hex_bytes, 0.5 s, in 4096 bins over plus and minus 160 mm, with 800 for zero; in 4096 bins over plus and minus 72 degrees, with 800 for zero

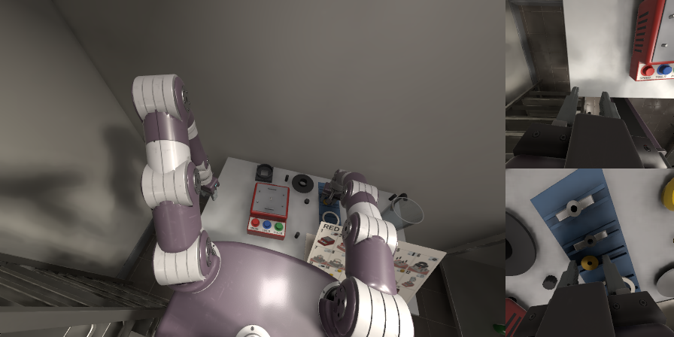R 399 930 466, 1 100 0, 91 -1 -42, 45. L -181 714 384, 0 100 0, 91 0 -43, 39. Base. Camera 965, 0 81 59, 100 0 0

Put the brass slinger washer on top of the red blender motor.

7F37F988080080080085C80080080080080080094B800800800
